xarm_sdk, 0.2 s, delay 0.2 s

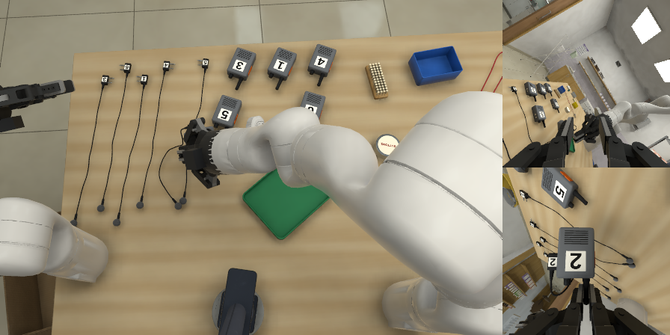R 266 133 150, 17 62 -77, -82 -34 -46, 7. L 323 371 238, 34 -94 9, -50 -10 86, 37. Camera -7 -24 922, 32 4 -95, 14 -99 0
right.set_servo_cartesian([265.8, 133.5, 149.9, -149.0, 26.7, -52.4])
right.set_gripper_position(69)
left.set_servo_cartesian([323.3, 370.6, 238.3, 84.0, -30.2, 22.9])
left.set_gripper_position(365)

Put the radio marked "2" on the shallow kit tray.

right.set_servo_cartesian([263.9, 125.0, 145.5, -152.0, 23.9, -54.2])
right.set_gripper_position(0)
left.set_servo_cartesian([323.4, 370.4, 238.3, 83.8, -30.1, 23.1])
